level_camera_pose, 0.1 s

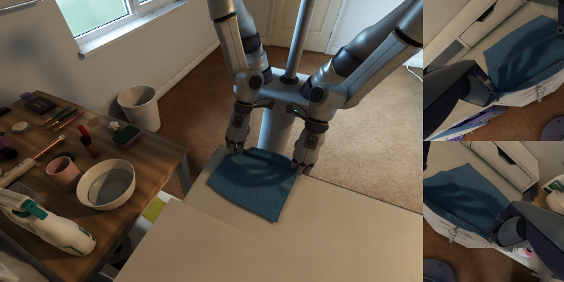R 81 591 519, 8 99 15, -47 17 -87, 0, tips 15 45 137, 23 60 137, 6 61 140, -12 54 134. L 259 588 426, 7 99 14, 41 -15 90, 0, tips 14 -44 137, 23 -54 138, 5 -58 140, -12 -53 134. Camera 1358, -3 73 69, 100 5 0
R520648380508599515453517413000t500500500i500500500m500500500r500500500 L565647356507599514541485590000t500500500i500500500m500500500r500500500

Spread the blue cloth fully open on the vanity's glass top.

R520648380508599515453517413016t502488499i501512500m500513499r498521502 L565647356507599514541485590013t503511499i502482501m500486498r498477502
